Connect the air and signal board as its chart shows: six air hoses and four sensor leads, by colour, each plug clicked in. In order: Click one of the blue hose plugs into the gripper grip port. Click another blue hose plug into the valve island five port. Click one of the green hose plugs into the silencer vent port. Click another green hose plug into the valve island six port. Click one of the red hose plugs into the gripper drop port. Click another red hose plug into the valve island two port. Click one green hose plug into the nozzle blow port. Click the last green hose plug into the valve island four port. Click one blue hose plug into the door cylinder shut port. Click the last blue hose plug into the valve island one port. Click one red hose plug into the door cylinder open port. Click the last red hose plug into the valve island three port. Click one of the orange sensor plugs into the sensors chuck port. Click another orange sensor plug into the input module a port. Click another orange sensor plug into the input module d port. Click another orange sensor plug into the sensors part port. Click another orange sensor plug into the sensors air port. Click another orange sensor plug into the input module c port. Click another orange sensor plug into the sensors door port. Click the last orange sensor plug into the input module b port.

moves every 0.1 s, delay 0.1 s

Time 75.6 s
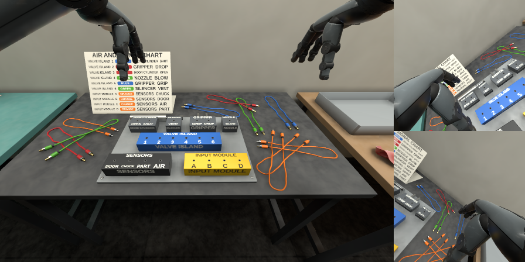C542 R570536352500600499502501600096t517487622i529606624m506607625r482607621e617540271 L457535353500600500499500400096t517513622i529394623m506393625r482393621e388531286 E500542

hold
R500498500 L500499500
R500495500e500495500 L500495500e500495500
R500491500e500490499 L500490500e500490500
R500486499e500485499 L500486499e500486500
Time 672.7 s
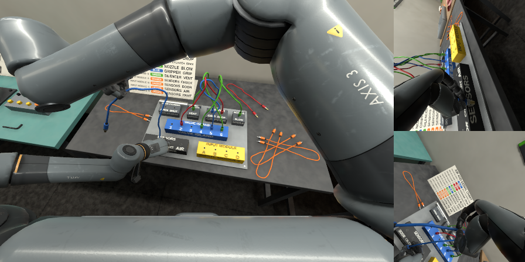C557 R446583340535594500500500600000t517535608i524551609m506545563r486542556e520520305 L455661333478583552406495467003t516465623i524449624m506440625r487450621e378566274 E500557

Lr500502500
Lm500516493
Li498520490
Lt505468485i499517492m500514494r500500499
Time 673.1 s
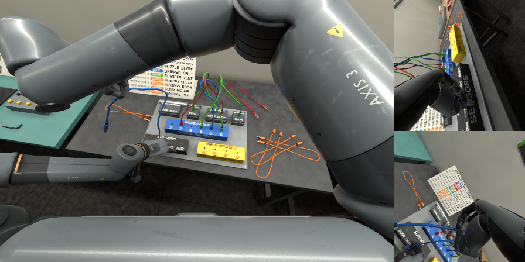C557 R446583341535594500500500600000t517535608i524551609m506545563r486542556e520520305 L455661333478583552406495467002t516464623i524449624m506440626r487450622e378566274 E500557

Lt503483493i500505497m500506496r499494500
Lt501501500i501488501m500497498r499490500
Lt501508501i501485501m500495499r499487500
Lt501509501i501485501m500496499r499489499
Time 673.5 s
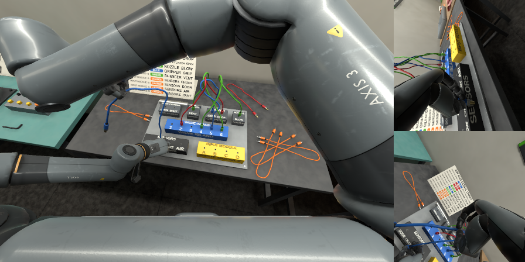C557 R446583341535594500500500600000t517535608i524551609m506545563r486542556e520520305 L455661333478583552406495467004t516464623i524447624m506438626r487445621e378566274 E500557

Lt501509501m500497499
Lt500504501i500498500m500499500
Lt500501500
Lt500499500
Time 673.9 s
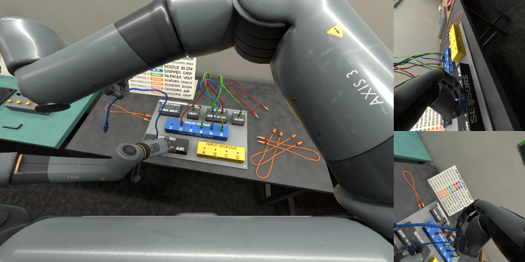C557 R446583340535594500500500600000t517535608i524551609m506545563r486542556e520520305 L455661333478583552406495467023t517473624i525433625m506434624r486435621e378566274 E500557

hold
L500500500t500499500
L500500501
hold
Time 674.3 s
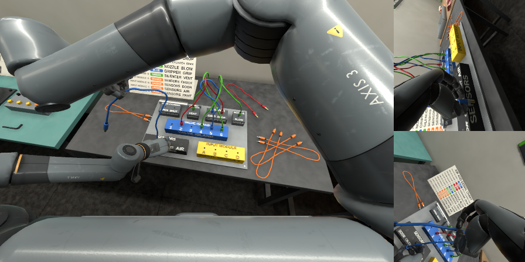C557 R446583340535594500500500600000t517535608i524551609m506545563r486542556e520520305 L455661333478583552406495467021t517473624i525434625m506434625r486434621e378566274 E500557

L500500501
hold
hold
hold
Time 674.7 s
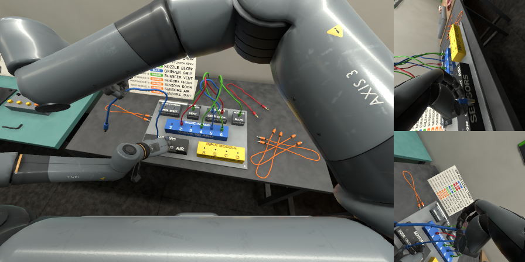C557 R446583340535594500500500600000t517535608i524551609m506545563r486542556e520520305 L455661334478583552406495467021t517472624i525434625m506434625r486434621e378567274 E500557

Lt500494500i499505500m500505500r500504500
hold
Li499506500m500506500r500504500
Lt500502500i499506500m500506500r500504500
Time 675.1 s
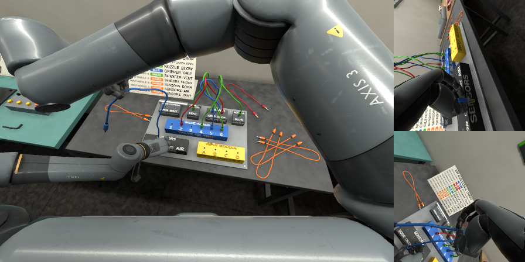C557 R446583340535594500500500600000t517535608i524551609m506545563r486542556e520520305 L455661334478583552406495467014t517469624i525438625m506438625r486437621e378567274 E500557

Li499506500m500503500r500504500
Li499506499m500500499r500504500
Lt500498499i500505499m500501499r500505500
Lt501483495i499507497m500505498r501508500
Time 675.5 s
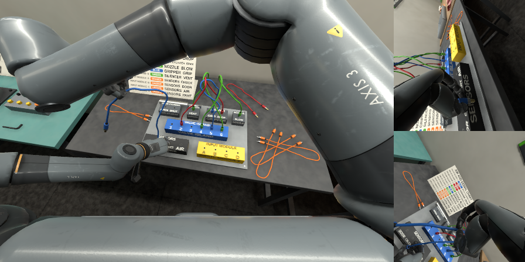C557 R446583340535594500500500600000t517535608i524551609m506545563r486542556e520520305 L455661334478583552406495467011t517471624i524444625m506442625r486442621e378567274 E500557

Lt503471490i499512495m500509497
Lt503471489i499514494
Lm500509496
Li499515493m500511495
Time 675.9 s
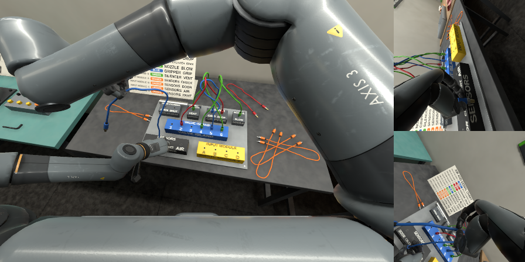C557 R446583340535594500500500600000t517535608i524551609m506545563r486542556e520520305 L455661334478583552406495467007t516467623i524445625m506442625r487449621e378567274 E500557

Lt504475490
hold
hold
hold
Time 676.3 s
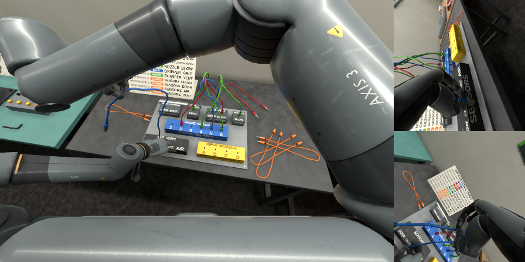C557 R446583340535594500500500600000t517535608i524551609m506545563r486542556e520520305 L455661334478583552406495467006t516466623i524445624m506442625r487450621e378567274 E500557

hold
hold
hold
hold
R501491495 L500490500
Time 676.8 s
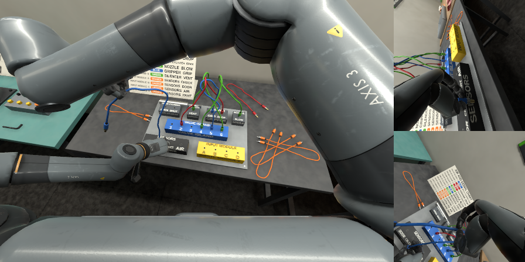C557 R446583340535594500500500600000t517535608i524551609m506545563r486542556e520520305 L455661334478583552406495467006t516466623i524445624m506442625r487450621e378567274 E500557

R501483492 L499480501
R502479497 L499476508502501499500
R503481505 L500478517503501498500
R503485518e501495498 L501483529504501497500e502494507
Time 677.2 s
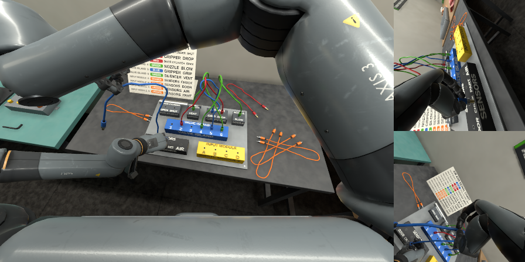C557 R447576339535594501500500600000t517535608i524551609m506545563r486542556e521517305 L455653337479582554405497468006t516466623i524445624m506442625r487450621e377562273 E500557

R504490530e500499500 L502488540505501496500t505475490i499514494m500512494
R505495536e500504502 L503492546506501496500
R506499537e499507503 L504495547506501496500
R508499536e499508504 L505497547506501496500t505471488i499516493m500513494
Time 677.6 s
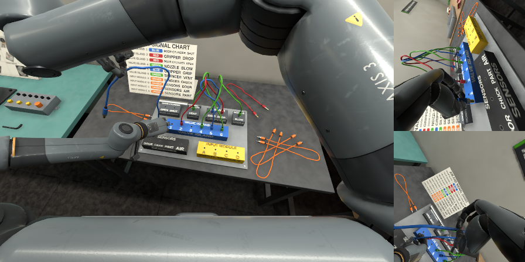C557 R449572352535594500500500600000t517535608i524551609m506545563r486542556e521516305 L456648354485578560405505469006t517466623i524445624m506442625r487450621e379562277 E500557

R509500535e499508504 L506498546506501496500t506468485i499518491m500513493
R511504535 L509500545506501496500t506465483i498520491m500514493
R513507535 L511504545506501496500i498520490m500515492
R515511533 L512508544506501497500
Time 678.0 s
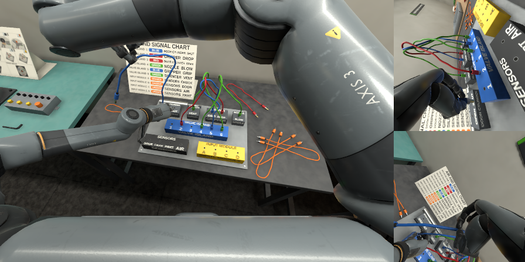C557 R453574368535594500500500600000t517535608i524551609m506545563r486542556e521521306 L460647375491574567405513472005t517466623i524445624m506442625r487450621e385574281 E500557

R515513529 L513510540505501497500
R513514521 L511511531504500498500
R510515513 L508513521
R506514507 L505513512
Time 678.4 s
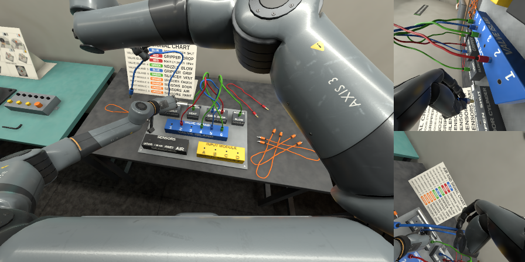C557 R459580379535594500500500600000t517535608i524551609m506545563r486542556e522526308 L465652391494570571405519474005t517466623i524445624m506442625r487450621e397592283 E500557

R503514503 L503513505
R500511501 L501511502t506468485i499518491m500514492
R499508500e498500499 L500508501t505475490i499514494m500512494
R500504500 L499506499500500500500t505474489m500513493
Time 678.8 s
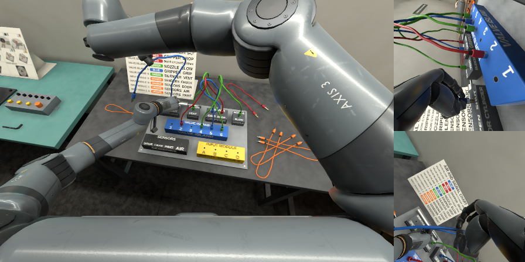C557 R460585380535594500500500600000t517535608i524551609m506545563r486542556e523529310 L466656394494569572405519474005t517466623i524445624m506442625r487450621e405599283 E500557

L499506499t506471487i499517493m500514493
R501501503 L501506501t506467485i498519491m500515492
Lt506466483i498520490
hold
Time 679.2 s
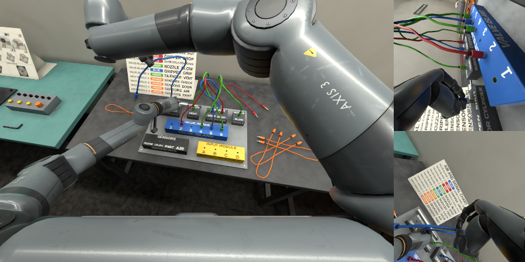C557 R460586381535594500500500600000t517535608i524551609m506545563r486542556e523529310 L466656394494569572405519474005t516466623i524445624m506442624r487450621e405600283 E500557

Lm500516492
hold
R500501503
hold
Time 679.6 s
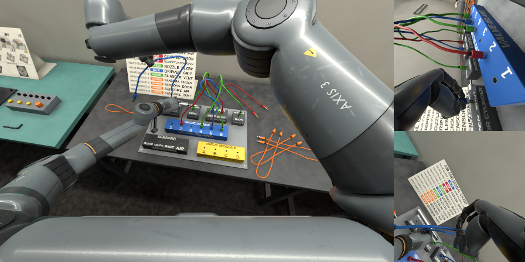C557 R460586381535594500500500600000t517535608i524551609m506545563r486542556e523529310 L466656394494569572405519474005t516466623i524445624m506442625r487450621e405599283 E500557

hold
hold
hold
hold
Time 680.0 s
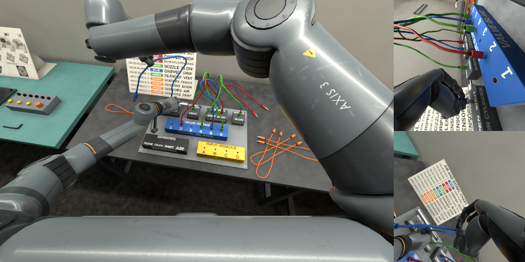C557 R460586381535594500500500600000t517535608i524551609m506545563r486542556e523529310 L466656394494569572405519474005t516466623i524446624m506442625r487450621e405599283 E500557

hold
R499501502 L499506500
hold
Lt508467484m500517491
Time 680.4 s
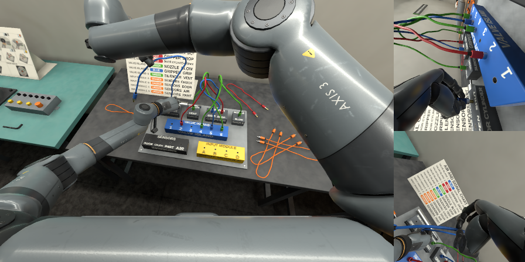C557 R460586381535594500500500600000t517535608i524551609m506545563r486542556e523529310 L466656394494569572405519474005t516465623i524445624m506442625r487450621e405599283 E500557

L499506501
hold
hold
hold
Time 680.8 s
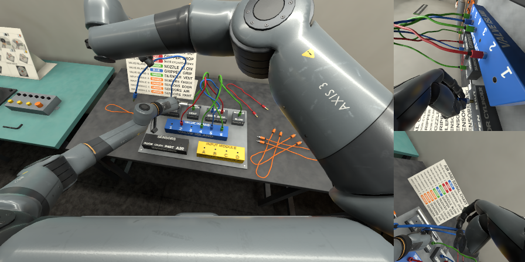C557 R460586381534594500500500600000t517535608i524551609m506545563r486542556e523529310 L466656394494569572405519474005t517466623i524445624m506442624r487450621e405600283 E500557

hold
hold
hold
hold
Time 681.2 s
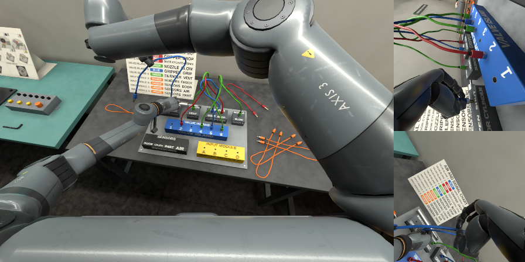C557 R460586381535594500500500600000t517535608i524551609m506545563r486542556e523529310 L466656394494569572405519474005t517466623i524445624m506442624r487450621e405600283 E500557

hold
hold
hold
hold
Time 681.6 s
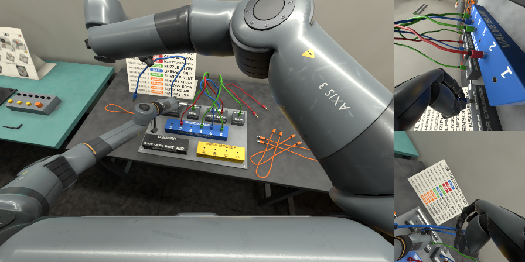C557 R460586381534594500500500600000t517535608i524551609m506545563r486542556e523529310 L466656394494569572405519474005t517466623i524445624m506442624r487450621e405600283 E500557

hold
L501502503495501499500
L502499505491501498500
R500501502 L501500506493501498500i498519491m500517490
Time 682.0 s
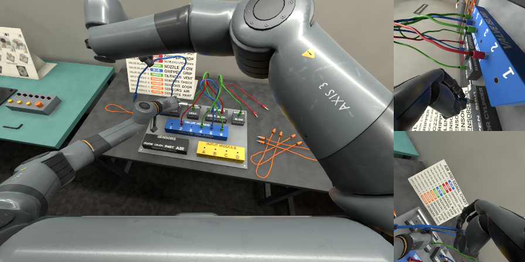C557 R460586381535594501500500600000t517535608i524551609m506545563r486542556e523529310 L466656395495572569405519474005t517466623i524445624m506442624r487450621e404597285 E500557

R501500501 L502501505
L502502502
L502502502
R500500500 L501501502t505472488i499517492m500514492
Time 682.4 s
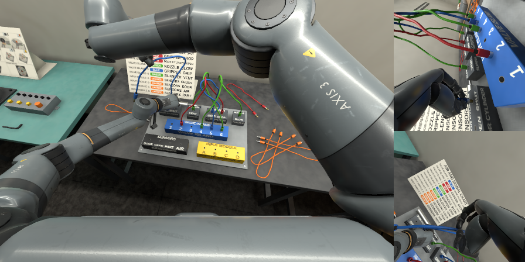C557 R460586381535594500500500600000t517535608i524551609m506545563r486542556e523529310 L466656396496575566405519473005t518466623i524445625m506443624r487450621e405594289 E500557

L501501503t505468485i499519491m500515491
L502501504t505466484m500516491
L503501504
L503503503
